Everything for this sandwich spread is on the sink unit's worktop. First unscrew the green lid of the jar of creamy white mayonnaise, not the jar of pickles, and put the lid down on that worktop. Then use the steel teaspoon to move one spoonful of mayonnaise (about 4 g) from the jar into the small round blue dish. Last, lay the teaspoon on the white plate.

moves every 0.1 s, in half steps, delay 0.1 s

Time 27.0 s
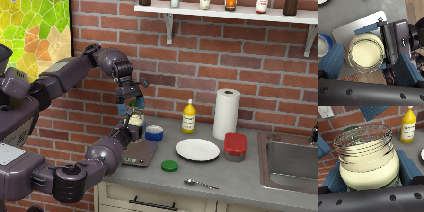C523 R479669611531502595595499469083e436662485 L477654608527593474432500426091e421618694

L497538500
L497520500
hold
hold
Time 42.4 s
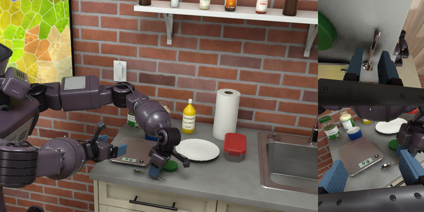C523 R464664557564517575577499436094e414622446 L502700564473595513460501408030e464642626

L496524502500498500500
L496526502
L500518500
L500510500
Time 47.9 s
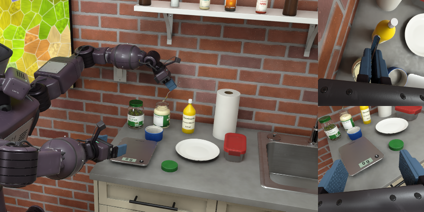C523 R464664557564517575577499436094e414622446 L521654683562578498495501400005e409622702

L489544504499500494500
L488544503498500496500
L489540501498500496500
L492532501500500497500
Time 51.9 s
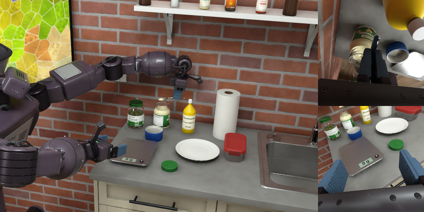C523 R464664557564517575577499436094e414622446 L525663680486599501507502400005e446626671

L481484462500466490500
L480494464501466493500
L481508465502466491500
L480524467503466490500
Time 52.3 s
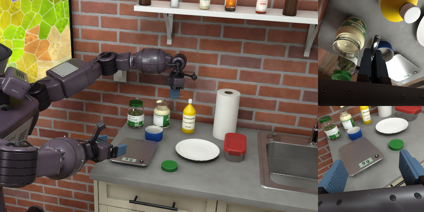C523 R464664557564517575577499436094e414622446 L521661672493600500531502405005e440623679

L476540469503466490500
L473552469503468490500
L475562470506468489500e476502524
L477560474505472491500e481498518
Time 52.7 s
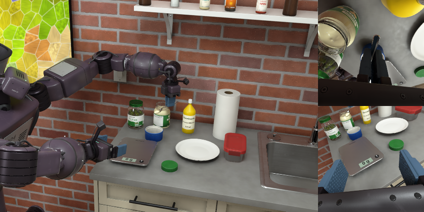C523 R464664557563517575577499436094e414622446 L517670665501600502553502415005e434623685

L480552480503476492500e486504515
L485536486502484494500
L493518492
hold
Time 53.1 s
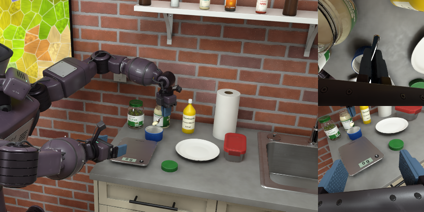C523 R464664557564517575577499436094e414622446 L513680661505600506565501424005e431624688

hold
L502500501500500500500
hold
hold
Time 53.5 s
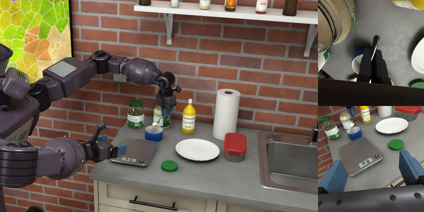C523 R464664557564517575577499436094e414622446 L513680661506600506565501424005e431624688

L499496502
hold
hold
hold
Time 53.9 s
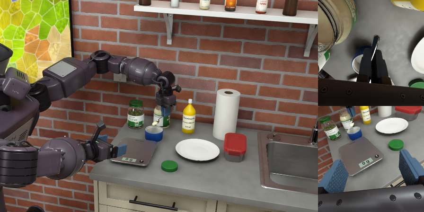C523 R464664557564517575577499436094e414622446 L513680662506600505565500424005e430624689

L497498498507500491500
L492494494515500481500
L489490491521500473500
L489490489522500472500
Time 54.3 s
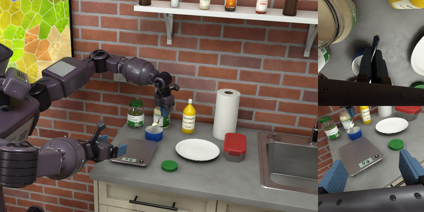C523 R464664557564517575577499436094e414622446 L512679661514598513565500424005e429623690

L489494489523500470500
L487492487525500471500
L484492488525500471500
L484492488523500470500
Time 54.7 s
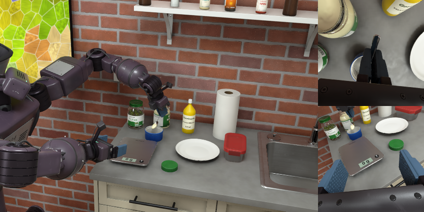C523 R464664557563517575577499436094e414622446 L510677658534589530565501424005e425622693

L483496486525500468500
L483498486526500470500
L481502482525500471500
L479504481523500470500
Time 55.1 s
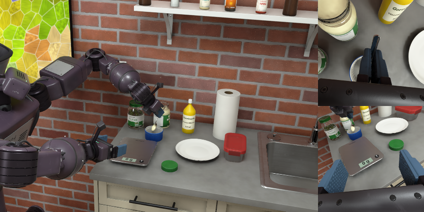C523 R464664557564517575577499436094e414622446 L506676655552573545565501424005e423623694

L476506482523500470500e513500490
L476504482525500471500e518504486
L476502479526500470500e525506481
L476508479525500471500e528518484
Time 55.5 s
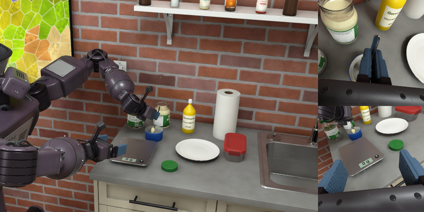C523 R464664557564517575577499436094e414622446 L501677651565551556565501424005e426623692

L479504478522500472500e529514479
L476504482518500476500e526514480
L475500480515500481500
L474506482511500489500
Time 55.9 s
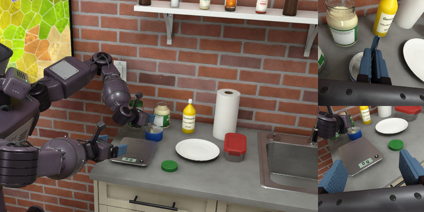C523 R464664557564517575577499436094e414622446 L496678646573529562565500424005e431626689

L478506480507498491500
L479504481506498492500
L484500488
hold
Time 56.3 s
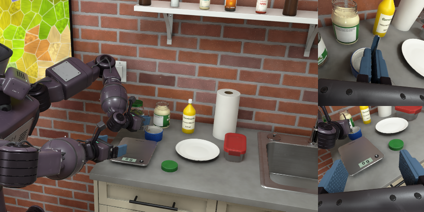C523 R464664557564517575577499436094e414622446 L492679642574520564566500424005e435628685

hold
hold
hold
hold
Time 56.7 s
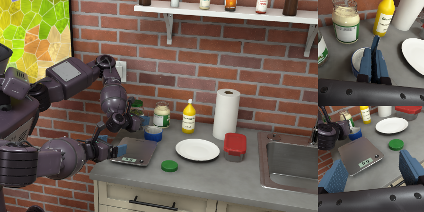C523 R464664557564517575577499436094e414622446 L492679642574520564566501424005e436628685

hold
hold
L498494499
L497486498
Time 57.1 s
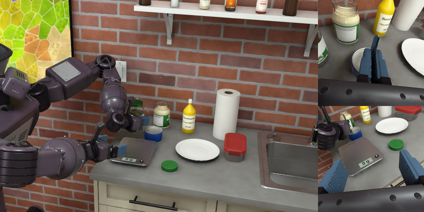C523 R464664557564517575577499436094e414622446 L492679642574520564566501424005e436628685

L497482498
L497482498
L497482498
L497482498
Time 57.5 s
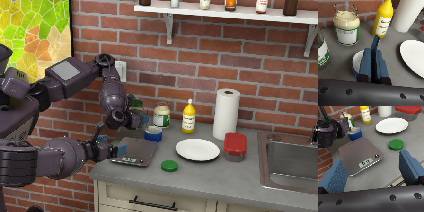C523 R464664557564517575577499436094e414622446 L491675642574520564566501425005e435627686

L497482498
L498482499
L505484504498500503500
L513486510495500506500
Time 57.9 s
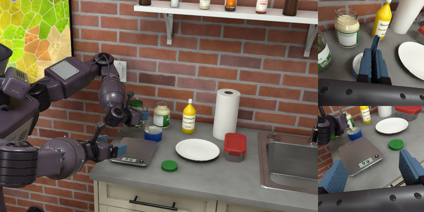C523 R464664557564517575577499436094e414622446 L490671641574521564566501424005e434626686

L524488518493500509500
L530492526489500514500
L533496529484500518500
L532498527481500521500
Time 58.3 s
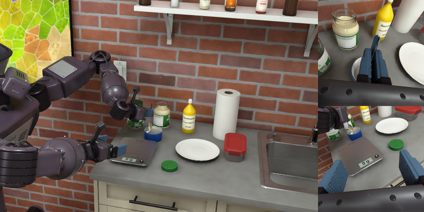C523 R464664557564517575577499436094e414622446 L496669646571531563566501425005e430624689

L528504522480502525500
L524510518479502527500
L519516518478500528500
L518516516476500527500
